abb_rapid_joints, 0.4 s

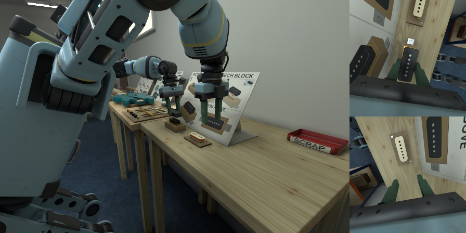R joints 9 134 12 109 125 -65 123, 461 -399 118, 1 -1 -100, 99 -16 1, 50. L joints 133 -5 -97 70 -70 74 -26, 500 -147 87, -4 -25 -97, -99 16 0, 36. Torso joints 354. Base. Camera 17 -741 285, 61 74 -28, 77 -64 -3
T_ROB_R: MoveAbsJ [9.0,133.5,11.5,108.8,125.2,-64.7,123.2], vmax, fine, tool0;
T_ROB_R: g_MoveTo 49.6;
T_ROB_L: MoveAbsJ [132.6,-5.1,-96.7,70.1,-70.0,73.8,-26.0], vmax, fine, tool0;
T_ROB_L: g_MoveTo 35.8;
Set_torso [353.6];
Set_base [0.0,0.0,0.0];

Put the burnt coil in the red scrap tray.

T_ROB_R: MoveAbsJ [-2.6,135.9,28.7,110.7,121.5,-66.2,137.4], vmax, fine, tool0;
T_ROB_L: MoveAbsJ [135.3,6.1,-95.5,79.1,-68.3,76.2,-27.9], vmax, fine, tool0;
T_ROB_L: g_MoveTo 0.0;
Set_torso [354.6];
Set_base [0.1,0.0,0.0];
